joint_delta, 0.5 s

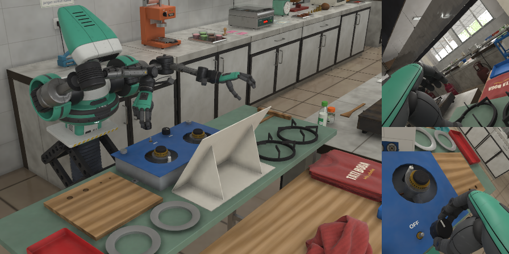R joints 129 -3 -97 102 104 -111 159, 356 63 157, 0 0 -100, 51 -86 0, 28, tips 15 23 124, 24 66 126, 6 67 125, -10 42 56, -22 41 51. L joints 118 103 -103 122 14 -48 77, 545 515 225, 63 31 -71, -63 -33 -71, 73, tips 15 -3 125, 21 -91 126, 4 -91 125, -12 -91 122, -27 -91 108. Torso joints 189. Base. Camera 1598 -1089 872, -60 69 -40, 76 65 0

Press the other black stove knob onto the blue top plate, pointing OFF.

R494498495499497505506485t503527492i497485495m500487495r500500500l500500499 L500500500500500500500499t500500500i500500500m500500500r500500500l500498499 B500500500
